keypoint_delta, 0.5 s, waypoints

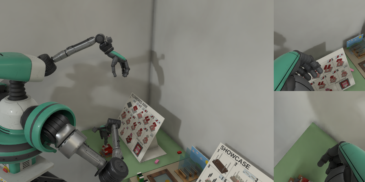R -177 797 1120, -5 99 10, -48 -11 87, 25, tips 15 19 125, 15 75 126, 7 43 74, -10 40 66, -22 39 60. L -79 379 1147, 5 94 -35, -91 -10 -40, 45, tips 15 -17 124, 21 -77 125, 4 -77 125, -13 -77 122, -28 -80 109. Base. Camera 878, 1 38 92, 100 -3 0

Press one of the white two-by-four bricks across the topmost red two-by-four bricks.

R502518510496499508500499500t500500500i500500500m500500500r500500500l500500500 L500499500496500498504501501t500500500i500500500m500500500l500500500 B500500500
